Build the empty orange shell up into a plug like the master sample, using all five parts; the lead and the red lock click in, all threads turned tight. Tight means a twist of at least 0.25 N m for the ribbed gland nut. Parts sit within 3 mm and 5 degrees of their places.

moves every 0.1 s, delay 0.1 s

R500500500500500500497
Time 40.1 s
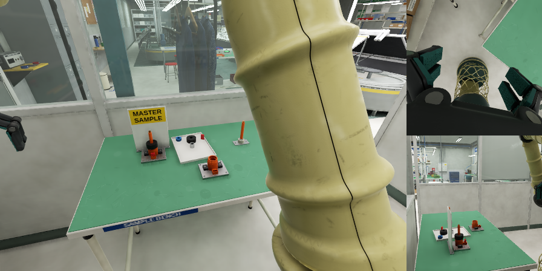C531 R390559326500600500584500555112e507471317

R510501507
R525504519500501500495
R536506529500503500500
R541507532500503501496e536499516
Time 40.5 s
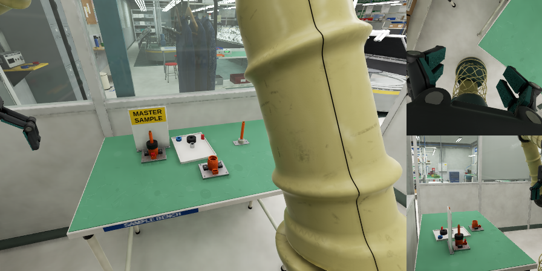C531 R398560331500600500584500554105e511470319

R541508532500502500500e538501518
R541507532500502499497e536501514
R542507533500503499500e536502512
R542507532500503500496e536503512
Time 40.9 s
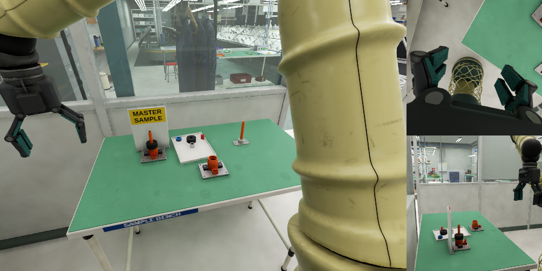C531 R416564346500600500586500551098e527470325

R541507532501503500500e535504511
R541507533501503499496e534505510
R541507532500502499500e534506510
R542507532500502499496e534507509
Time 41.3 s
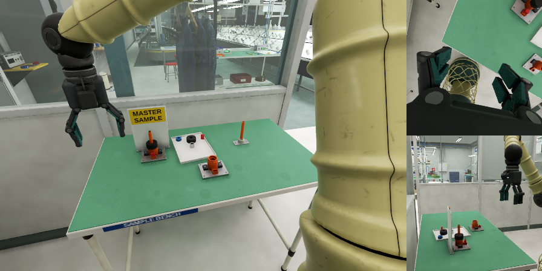C531 R434567360499600500588501547090e544472331

R542508533500503499500e534508508
R541508533501503500497e533509508
R541507532501502500500e533509507
R542506533501502499496e532510507
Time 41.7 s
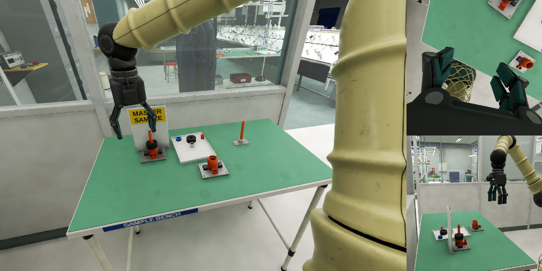C531 R453571374499600500590501543083e560476335

R542507533500503499500e530511506
R541508533500503499496e529512506
R541507533501503499500e529512505
R541506533501503499497e528513504
